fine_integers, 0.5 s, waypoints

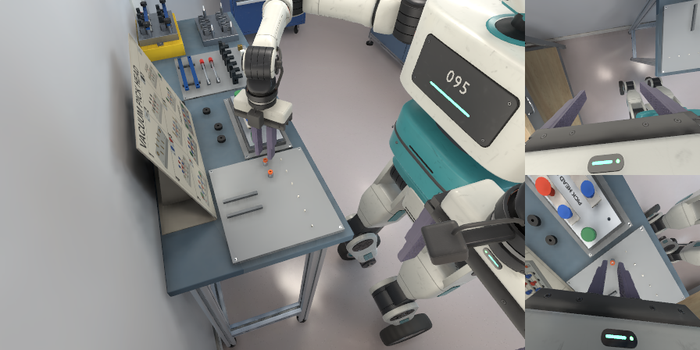R 418 -216 51, 0 0 -100, -70 71 0, 25. L 340 275 249, 0 0 -100, 0 -100 0, 128. Base. Camera 568 323 653, -16 -60 -78, -95 30 -4
41781,-21620,5083,11961,-29004,-3,2452,33960,27478,24941,31410,7,17,12800,0,0,0

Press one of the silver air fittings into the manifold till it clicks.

41784,-21632,1780,11975,-29072,14,2452,33943,27453,24923,31411,7,13,12800,-21,-1,-1
